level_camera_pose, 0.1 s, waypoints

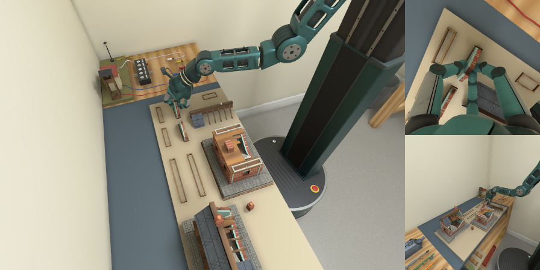R -129 651 659, -24 95 21, 92 16 35, 5, tips 0 -20 153, 6 3 151, -6 3 148. Base. Camera 705, -3 80 60, 100 4 0
R468663415476595521592516535005t500500500i500500500m500500500 B500500500

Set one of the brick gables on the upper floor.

R468663415475595520592517536017t500528484i472484475m519489484
